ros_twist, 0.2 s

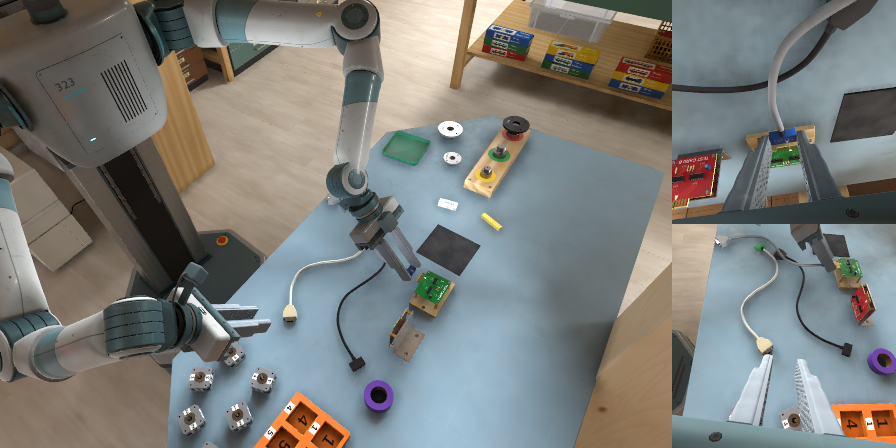R 657 -95 162, 4 61 -79, 100 -7 0, 28. L 774 244 45, 64 7 -76, -10 100 1, 31. Camera 1042 -253 887, -45 45 -77, 75 66 -5

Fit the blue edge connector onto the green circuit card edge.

right_twist: {linear: {x: 0.000, y: 0.000, z: 0.000}, angular: {x: 0.00, y: 0.00, z: 0.00}}
right_gripper: {position: 0.028}
left_twist: {linear: {x: 0.012, y: 0.002, z: -0.001}, angular: {x: -0.02, y: -0.03, z: 0.05}}
left_gripper: {position: 0.001}
